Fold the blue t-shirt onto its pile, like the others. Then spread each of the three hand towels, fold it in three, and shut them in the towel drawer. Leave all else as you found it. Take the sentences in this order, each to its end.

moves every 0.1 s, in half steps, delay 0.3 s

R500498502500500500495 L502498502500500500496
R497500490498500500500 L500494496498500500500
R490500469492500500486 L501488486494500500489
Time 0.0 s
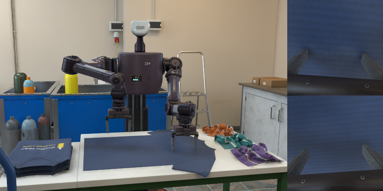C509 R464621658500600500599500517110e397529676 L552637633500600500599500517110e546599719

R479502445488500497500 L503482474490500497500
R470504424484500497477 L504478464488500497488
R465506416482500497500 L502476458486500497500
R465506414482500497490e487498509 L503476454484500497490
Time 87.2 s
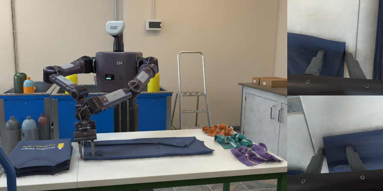C509 R420640660511599487598491517045e359545713 L429639608515592464402509483045e482565682

R503502503499500498490 L507502506502500499490
R506502504499500498492 L508502505501500497490
R508502503501500497500 L510502505
R508502503501500497497 L510502505501500497493
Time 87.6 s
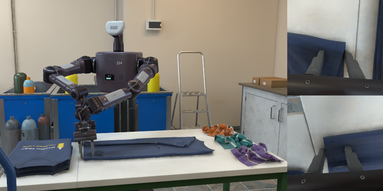C509 R420640660512599488598491517036e359546713 L429639608515592465402510483035e482564682

R510502505501500497500 L513502506500500496500
R510502505500500496495 L513502506500500496494
R510502505 L510502505
R508502503500500496495 L510502505501500497496
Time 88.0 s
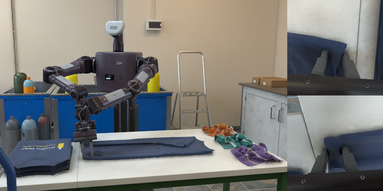C509 R421640660513598488598489516030e358546713 L430639609517592465402512484028e482564682

R510502503502500495500 L510502505500500496500
R508502503502500495495 L510502505502500495496
R510502503500498494500 L510502505502500495500
R508502503500500494496 L510502505502498493495
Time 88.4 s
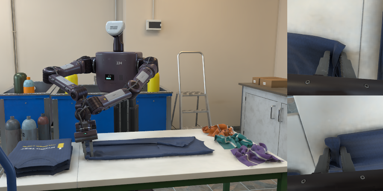C509 R422640660516598488598486516021e358547713 L431639609519592465402514484020e481564682

R510502503502500495500 L510502505
R508502503501500497495 L510502505501500497495
R510502503 L512502504
R508500503500500500497 L512500504500500500497
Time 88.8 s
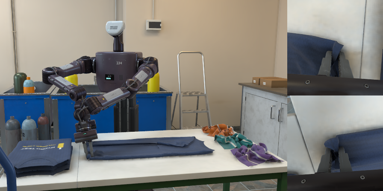C509 R423640661520597489597482516014e357547714 L432639609523591466403518483013e479562683

L510500505
R505502502 L508500505
hold
hold
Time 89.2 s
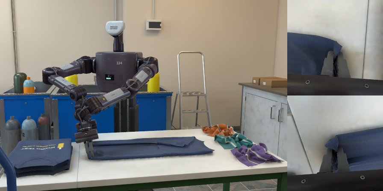C509 R424639661521597489597481516008e357547714 L433639609523591466403519484007e480563683

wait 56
R505490502501500502500 L508492505501500502500
R510480503500500504500 L511480506500500504500
R518468502498500507500 L517468506498500507500
R520458503497500510500 L520460507499500509500
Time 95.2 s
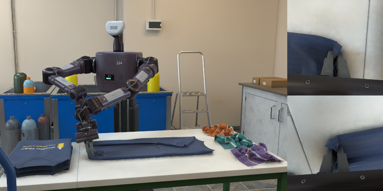C509 R425639661521597489597481516008e358547714 L434639609523591466403519484007e481564682

R523454504497500510500 L523458508499500509500
R524458506497500510500e526472479 L523458508497500510500
R524460506499500509500 L523460508498500511500
R526460505499500509500 L524460508500498511500e527518503
